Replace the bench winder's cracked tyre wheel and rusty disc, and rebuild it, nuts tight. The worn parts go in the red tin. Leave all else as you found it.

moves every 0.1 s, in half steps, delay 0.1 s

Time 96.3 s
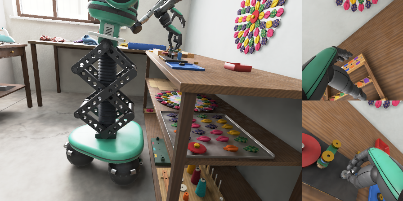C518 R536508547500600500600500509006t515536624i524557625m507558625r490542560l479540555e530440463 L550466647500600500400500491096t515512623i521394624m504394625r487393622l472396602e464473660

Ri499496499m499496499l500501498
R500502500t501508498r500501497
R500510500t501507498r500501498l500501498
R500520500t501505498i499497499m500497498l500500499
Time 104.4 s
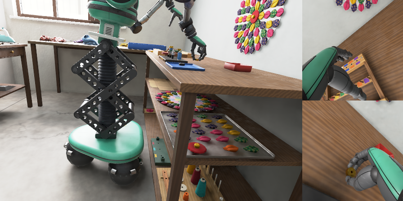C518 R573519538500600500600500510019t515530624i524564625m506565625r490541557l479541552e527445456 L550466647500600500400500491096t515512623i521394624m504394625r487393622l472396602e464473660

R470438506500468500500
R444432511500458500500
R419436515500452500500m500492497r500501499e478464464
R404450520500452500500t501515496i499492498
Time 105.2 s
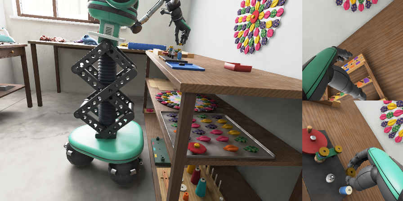C518 R541500545501600500574500567019t515530624i524563625m507565625r490543556l478542551e520435444 L550466647500600500400500491096t515512623i521394624m504394625r487393622l472396602e464473660

R465524509501462502500e495506489
R486524502501482502500
R497516499t502515496i499493498m500492497
Rt501512497i500495499m500493498
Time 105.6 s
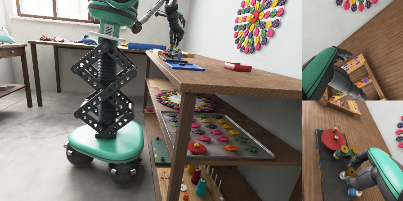C518 R535504547500600500557500582019t515530624i523563625m506565625r490543556l478542551e519436443 L550466647500600500400500491096t515512623i521394624m504394625r487393622l472396602e464473660

hold
Rm500493497
Ri499494498
hold
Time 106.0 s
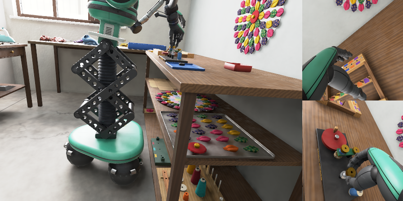C518 R534505547500600500557500582019t515529624i524563625m506565625r490543556l478542551e519437443 L550465647500600500400500491096t515512623i521394624m504394625r487393622l472396602e464473660

hold
R502498499
hold
hold
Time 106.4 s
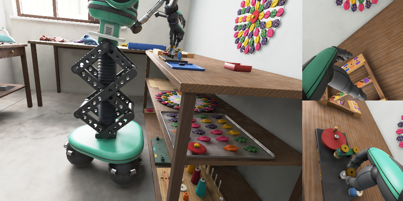C518 R535505546500600500557500582019t514529624i524563625m506564625r490543556l478542551e519436443 L550466647500600500400500491096t515512623i521394624m504394625r487393622l472396602e464473660

hold
R498502501
R498504501
R500504500
R503504501
R503504501
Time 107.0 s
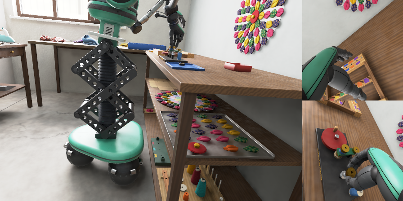C518 R535506547500600500557500582019t514529624i524563625m506564625r490543556l478542551e519437443 L550466647500600500400500491096t515512623i521394624m504394625r487393622l472396602e464473660

R503504501
R502504499
R502504499t502514497i499495499
R500506500
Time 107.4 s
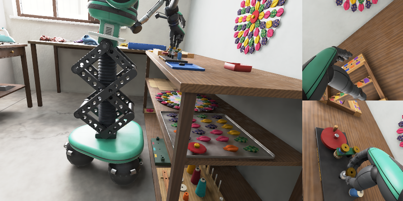C518 R535507547500600500557500582019t514529624i524563625m506564625r490543556l478542551e520437443 L550466647500600500400500491096t515512623i521394624m504394625r487393622l472396602e464473660

R500506500
hold
hold
R500502500500532500500t501511496i499495498m500495498
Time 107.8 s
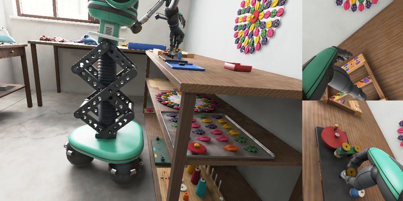C518 R535508547500600500557500582019t515529625i524563625m506564625r490543556l478542551e520438443 L550465647500600500400500491096t515512623i521394624m504394625r487393622l472396602e464473660

R502504499500564500500t501510497i499496499e521516532
R502504499500576500500t500509497
R502502499500578500500t501511497
R500504500498578501500t501513496i499495498m499494498e535516570
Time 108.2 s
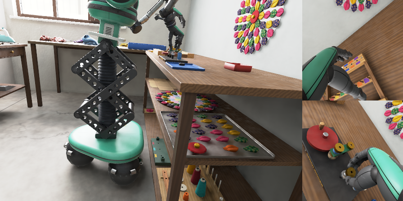C518 R535508547500600500583500555020t515529624i524563625m507565625r490543556l478542551e523441449 L549465647500600500400500491096t515512623i521394624m504394625r487393622l472396602e464473660

R499504498498574501500t501511497m499495498
R499502498498546501500t500503500i500499500m500498500
R499500498498516501500t500499500i500501500m501501500
Rt500498500i500502500m501501500
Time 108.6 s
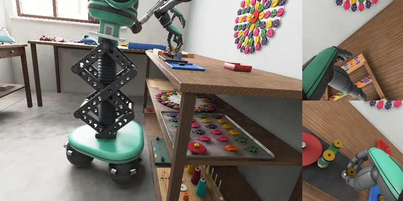C518 R536508547500600500599500510020t515529624i524563625m506565625r490543556l478542551e529444461 L550466648500600500400500491096t515512623i521394624m504394625r487393622l472396602e464473660

Rt500498500i500502500m500502500
R499500498500500500500t500498500i500502500m500503500
Rt500495500i500506500m500505500r500499501l500499501
Rt500496500m500504500r500499502
